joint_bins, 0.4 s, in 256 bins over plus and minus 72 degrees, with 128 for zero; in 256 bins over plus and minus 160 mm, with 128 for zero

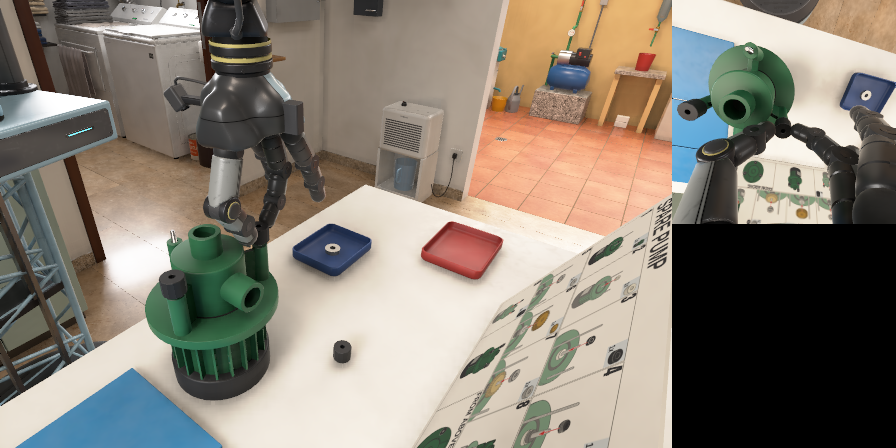R joints 46 36 56 111 -35 52 -58, 659 -27 210, 0 4 -100, 9 100 4, 19, tips 0 -24 176, 30 95 176, 0 19 177, -30 101 174. Torso joints 564. Base. Camera 896 -412 467, -29 81 -51, 94 35 3

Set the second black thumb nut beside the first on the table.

136 140 144 126 114 140 68 7 128 128 128 128 128 128 128 128 128 128 128 128 129 128 128 128
